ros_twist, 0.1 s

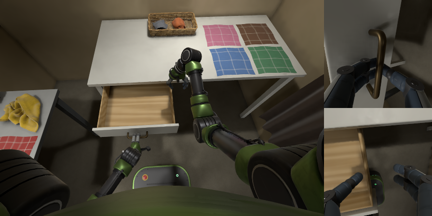R 620 -129 858, 0 -13 -99, 0 -99 13, 56, tips 0 -37 145, 12 36 146, -12 36 146. L 367 136 697, 85 0 -53, -53 0 -85, 0, tips 0 9 144, 12 -4 145, -12 -4 145. Base. Head -3 62. Camera 98 -3 1574, 47 -2 -88, -5 -100 0

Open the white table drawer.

right_twist: {linear: {x: 0.000, y: 0.000, z: 0.000}, angular: {x: 0.00, y: 0.00, z: 0.00}}
right_gripper: {position: 0.057}
right_thumb: {thumb_x: 0.000, thumb_y: 0.000, thumb_z: 0.000}
right_index: {index_x: 0.000, index_y: 0.000, index_z: 0.000}
right_middle: {middle_x: 0.000, middle_y: 0.000, middle_z: 0.000}
left_twist: {linear: {x: 0.000, y: 0.000, z: 0.000}, angular: {x: 0.00, y: 0.00, z: 0.00}}
left_gripper: {position: 0.001}
left_thumb: {thumb_x: 0.000, thumb_y: 0.025, thumb_z: 0.004}
left_index: {index_x: 0.000, index_y: -0.030, index_z: 0.005}
left_middle: {middle_x: 0.000, middle_y: -0.030, middle_z: 0.005}
cmd_vel: {linear: {x: 0.000, y: 0.000}, angular: {z: 0.00}}
head: {pan: 0.00, tilt: 0.00}
